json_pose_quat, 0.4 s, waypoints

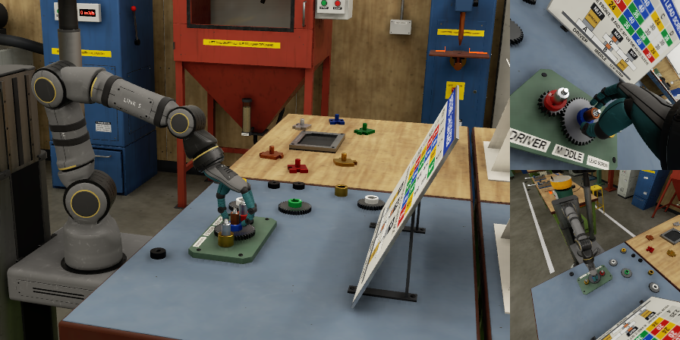R 424 -78 47, 0 1 -100, 97 -25 0, 35, tips 13 19 103, 20 66 105, 6 66 104. Base. Camera 818 -1370 558, -25 92 -29, 96 27 1
{"arm": {"position": [0.424, -0.078, 0.047], "rotation": [0.003, -0.790, -0.613, -0.001], "gripper": 0.035, "thumb": [0.013, 0.019, 0.103], "index": [0.020, 0.066, 0.105], "middle": [0.006, 0.066, 0.104]}, "base": [0.000, 0.000, 0.000]}

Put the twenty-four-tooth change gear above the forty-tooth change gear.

{"arm": {"position": [0.403, -0.009, 0.101], "rotation": [-0.001, -0.769, -0.639, 0.001], "gripper": 0.045, "thumb": [0.013, 0.011, 0.104], "index": [0.020, 0.069, 0.105], "middle": [0.006, 0.068, 0.105]}}
